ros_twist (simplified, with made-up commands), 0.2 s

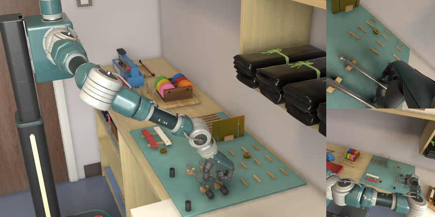R 452 -544 21, -17 0 -99, 99 1 -17, 9, tips 17 30 106, 18 64 107, 6 44 75, -10 40 66, -22 39 59. Base. Camera -57 -1569 833, 28 86 -43, 94 -33 -4

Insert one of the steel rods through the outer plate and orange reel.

twist: {linear: {x: 0.003, y: -0.002, z: -0.033}, angular: {x: 0.00, y: 0.00, z: 0.00}}
gripper: {position: 0.009}
thumb: {thumb_x: 0.000, thumb_y: 0.000, thumb_z: 0.000}
index: {index_x: 0.000, index_y: 0.000, index_z: 0.000}
middle: {middle_x: 0.000, middle_y: 0.000, middle_z: 0.000}
ring: {ring_x: 0.000, ring_y: 0.000, ring_z: 0.000}
little: {little_x: 0.000, little_y: 0.000, little_z: 0.000}
cmd_vel: {linear: {x: 0.000, y: 0.000}, angular: {z: 0.00}}
